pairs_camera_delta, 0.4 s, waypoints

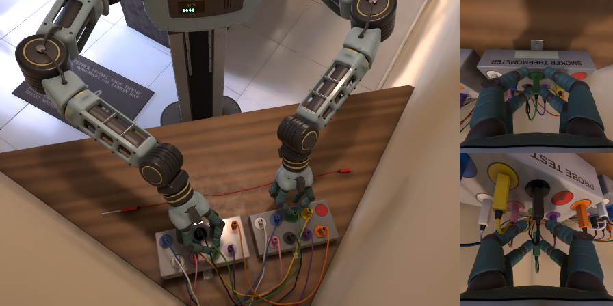R -50 202 757, 38 81 44, 79 -53 29, 25, tips 19 -21 131, 19 21 131, -19 11 129, -19 -11 129. L 157 133 858, 5 79 61, 97 -17 15, 21, tips 19 19 131, 19 -19 131, -19 -11 129, -19 11 129. Base. Camera 906, 5 -42 -91

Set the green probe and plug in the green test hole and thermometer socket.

R: position x=-1 y=+8 z=+18 rotation rx=+0.0 ry=+0.1 rz=+0.0 thumb thumb_x=+0 thumb_y=+0 thumb_z=-1 index index_x=+0 index_y=+0 index_z=+0 middle middle_x=+0 middle_y=-20 middle_z=-11 ring ring_x=+0 ring_y=+20 ring_z=-11 | L: position x=+0 y=+3 z=+5 rotation rx=+0.2 ry=+0.0 rz=+0.0 thumb thumb_x=+0 thumb_y=+0 thumb_z=+0 index index_x=+0 index_y=+0 index_z=+0 middle middle_x=+0 middle_y=+20 middle_z=-11 ring ring_x=+0 ring_y=-21 ring_z=-10 | base forward=+0 left=+0 turn_left=+0.0
